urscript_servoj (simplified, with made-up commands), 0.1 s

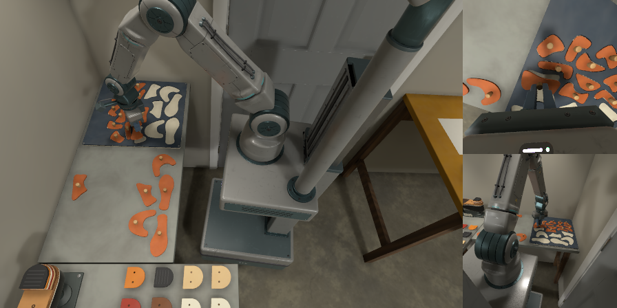R joints 0 38 -10 113 13 29 -56, 521 -61 865, 0 0 -100, 61 -79 0, 11. Torso joints 551. Base. Camera 159 539 1687, -1 -55 -84, -99 -11 8
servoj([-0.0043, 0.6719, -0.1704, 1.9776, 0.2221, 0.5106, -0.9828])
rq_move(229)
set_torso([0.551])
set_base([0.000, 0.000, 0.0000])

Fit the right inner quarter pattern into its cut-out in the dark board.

servoj([0.0381, 0.6824, -0.1350, 1.9685, 0.1813, 0.5031, -1.0836])
rq_move(255)
set_base([0.000, 0.000, -0.0002])
